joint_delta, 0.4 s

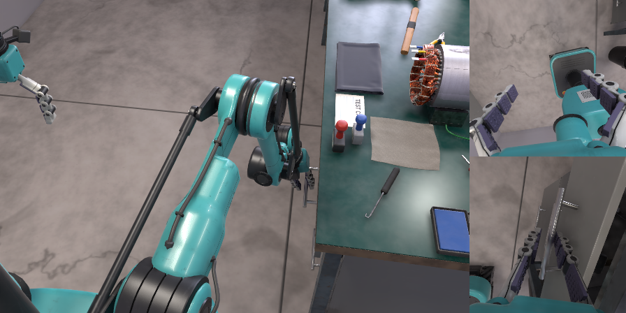R joints 12 77 156 -15 74 -12, 648 -376 29, 21 -30 -93, 0 -95 31, 27. L joints 6 -10 109 0 90 -6, 377 216 472, 0 0 -100, 0 -100 0, 116. Torso joints 30. Camera -210 -332 1086, 66 13 -74, 16 -99 -2

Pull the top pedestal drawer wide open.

R495500500499502505474 L500501500500500500500
